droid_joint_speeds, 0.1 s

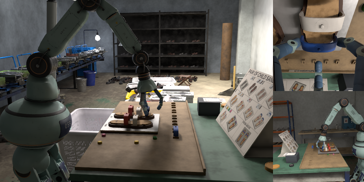R joints -7 29 112 -7 22 -47, 500 55 932, 21 -1 -98, 48 87 9, 70, tips 0 -46 146, 41 24 146, -31 18 145. Torso joints 309. Base. Camera 593 -1249 1299, -12 97 -21, 99 12 -1

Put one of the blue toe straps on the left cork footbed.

[0.00, 0.01, 0.00, -0.01, -0.02, 0.01, 0.61, 0.000, 0.000, 0.000, 0.000, 0.000, 0.000, 0.000, 0.000, 0.000, 0.000, 0.000, 0.000, 0.00]
